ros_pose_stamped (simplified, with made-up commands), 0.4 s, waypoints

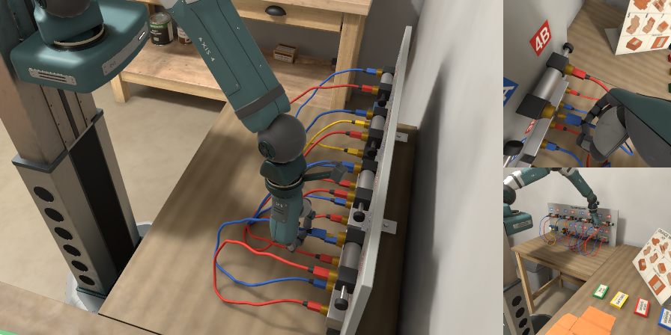R 641 -226 196, 32 51 -80, -22 -78 -59, 0, tips 18 37 106, 19 53 108, 7 45 62. Base. Camera 694 -741 874, -21 67 -71, 95 30 0
pose: {position: {x: 0.6413, y: -0.2264, z: 0.1955}, orientation: {x: -0.935, y: 0.154, z: -0.122, w: 0.296}}
gripper: {position: 0.0000}
thumb: {thumb_x: 0.0182, thumb_y: 0.0373, thumb_z: 0.1063}
index: {index_x: 0.0189, index_y: 0.0531, index_z: 0.1082}
middle: {middle_x: 0.0068, middle_y: 0.0454, middle_z: 0.0618}
base: {forward: 0.0000, left: 0.0000, turn_left: 0.000}

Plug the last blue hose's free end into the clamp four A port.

pose: {position: {x: 0.6493, y: -0.2265, z: 0.1978}, orientation: {x: -0.935, y: 0.154, z: -0.122, w: 0.295}}
thumb: {thumb_x: 0.0194, thumb_y: 0.0489, thumb_z: 0.0999}
index: {index_x: 0.0219, index_y: 0.0411, index_z: 0.1009}
middle: {middle_x: 0.0068, middle_y: 0.0458, middle_z: 0.0617}
base: {forward: 0.0001, left: 0.0000, turn_left: 0.000}
